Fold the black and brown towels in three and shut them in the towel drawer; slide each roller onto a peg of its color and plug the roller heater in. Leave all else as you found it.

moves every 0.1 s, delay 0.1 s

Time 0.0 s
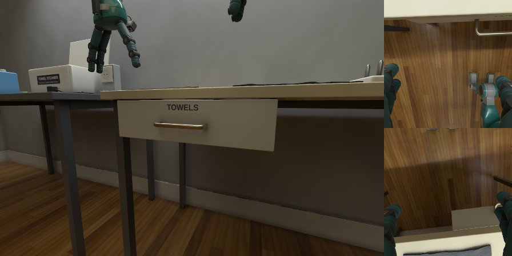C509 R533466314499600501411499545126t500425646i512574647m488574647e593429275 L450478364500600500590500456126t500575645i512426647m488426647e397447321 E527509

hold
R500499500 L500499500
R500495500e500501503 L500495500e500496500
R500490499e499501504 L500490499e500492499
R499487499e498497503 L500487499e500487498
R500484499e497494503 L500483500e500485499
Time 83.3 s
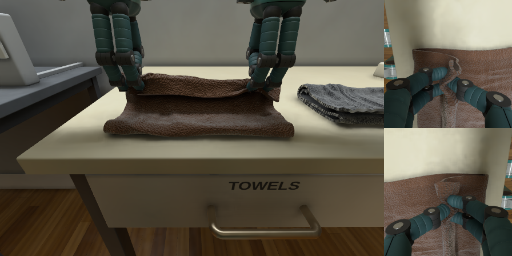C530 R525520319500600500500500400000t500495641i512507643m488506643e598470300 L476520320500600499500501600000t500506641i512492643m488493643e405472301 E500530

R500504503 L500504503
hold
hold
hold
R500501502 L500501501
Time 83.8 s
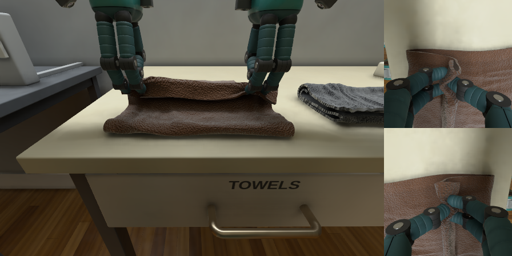C530 R525521320500600500500500400000t500495641i512507643m488506643e598470300 L476521320500600500500500600000t500506641i512492643m488493643e405471301 E500530

R499503503 L500503503
R499505505 L499505505
R499506506 L499505506
R499506507 L499506507501500500500
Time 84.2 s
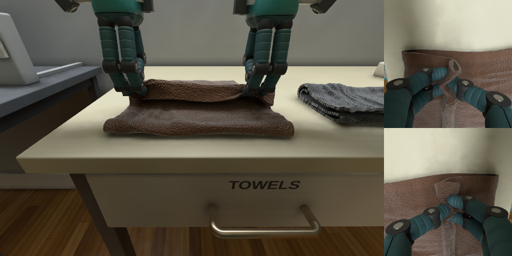C530 R525523322499600500500500400000t500495641i512507643m488506643e597471301 L476523322500600500500500600000t500506641i512492643m488493643e405472301 E500530

R499505507500499499500 L499506507
R499504505 L499504505
R499503504500500500500 L499503503
R499502502 L499502502
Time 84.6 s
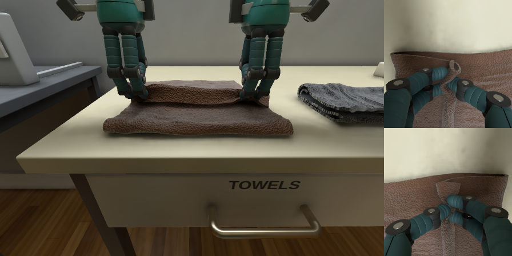C530 R525525325500600500501500400000t500495641i512507643m488506643e595472301 L475525325500600500500500600000t500506641i512492643m488493643e405473301 E500530

hold
hold
hold
R500499500501500500500 L500499500
R500499500502500500500t500530478 L500499500502500500500t500471479i500525487m500525486
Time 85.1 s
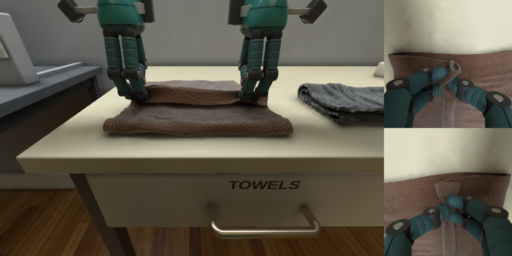C530 R524525325500600500500500400000t500495641i512507643m488506643e595472301 L475525325500600500500500600000t500506641i512492643m488493643e405473301 E500530

R500499500503500500500t500522486i500481490m500482491 L500499500503500500500t500475484i500521490m500521490
R500499499503500500500t500504499i500497499m500497499 L500499500503500500500t500478486i500518491m500519491
R500498499504500500500t500490504i500508503m500508503 L500498500504500500500t500484492i500512495m500512495
R500498500504500500500t500486505i500511503m500511503e502495499 L501498500504500500500t500499500i500499500m500499500
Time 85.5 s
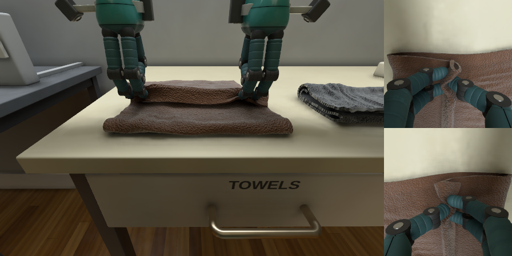C530 R524524325500600505500505400000t500493642i512509645m488509644e596472301 L475524325500600505500495600000t500507642i512492644m488493644e404473301 E500530

R500498500504500500500t500482504i500514502m500514502 L501498500504500500500t500512504i500489503m500488503
R500499500504500500500t500491502i500507501m500507501 L500499500504500500500
R501499499503500500500t500493500i500507500m500507500 L499499500503500500500t500518503i500485502m500484502
R501499499504500500500t500497500m500504500 L500498500503500500500t500507501i500494501m500494501
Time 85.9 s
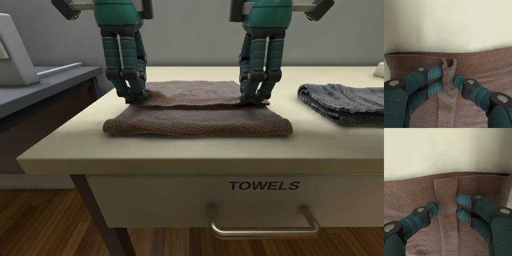C530 R525524325500599511500511401025t500478646i512520647m488520646e597470300 L475524325500599511500489599021t500519645i512482646m488481647e403472300 E500530

R500498499504500500500t500495500i500506500m500506500 L500498500504500500500t500509500i500492500m500492500
R500499499504500500500t500497500i500504500m500504500 L500499500504500500500t500503500i500497500m500497500
R500498500504500500500t500494500i500507500m500507500 L500499500504500500500t500507500i500493500m500493500
R500499500503500500500t500497500i500503500m500503500 L500499500504500500500t500503500i500496500m500497500
